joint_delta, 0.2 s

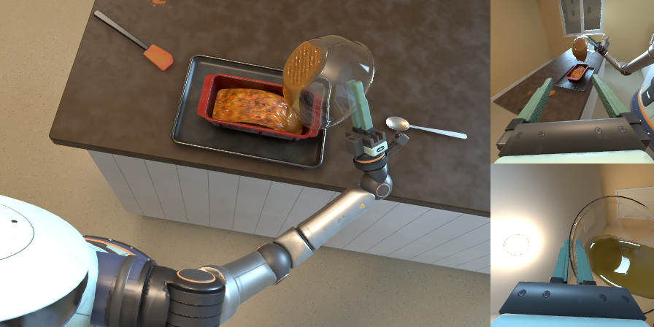R joints 25 25 40 72 -48 73 12, 504 -465 1194, 58 44 69, 49 48 -72, 10. L joints 17 45 31 133 -67 78 -17, 348 201 1234, 44 -88 -16, -90 -44 -3, 80. Torso joints 377. Camera -8 -280 1995, 37 0 -93, 16 -99 6

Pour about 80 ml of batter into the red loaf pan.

R503482513492513495504490 L498499504501501502500500
